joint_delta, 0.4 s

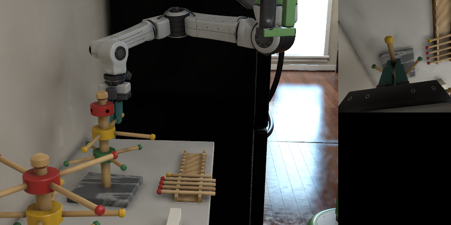R joints 54 95 -103 87 -85 78 147, 837 -89 207, 0 0 -100, -90 43 0, 11. Torso joints 452. Base. Camera 1017 1441 671, -22 -93 -28, -97 23 -1

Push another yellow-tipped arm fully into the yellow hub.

R487499500493500500506489 B500500500
